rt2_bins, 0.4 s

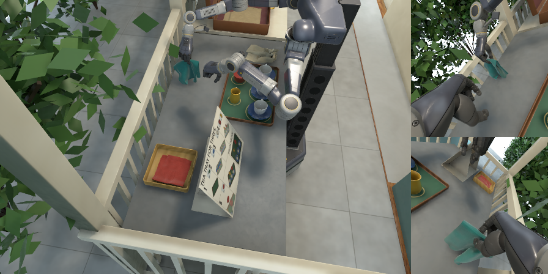R 624 64 165, -1 0 -100, 4 100 0, 0, tips 16 39 123, 17 54 124, 7 45 63, -10 43 56, -22 42 51. L 464 255 241, 12 -8 -99, -85 50 -14, 22, tips 15 -21 124, 15 -72 126, 6 -44 74, -10 -40 66, -21 -39 59. Base. Camera 318 1334 1270, 9 -56 -82, -99 -16 0

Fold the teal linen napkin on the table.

0 131 128 105 128 128 128 255 128 128 128 128 128 128 128 128 128 128 128 128 128 128 128 128 128 128 128 128 128 196 128 128 128 128 128 128 128 128 128 128 128 128 128 128 128 128 128 128
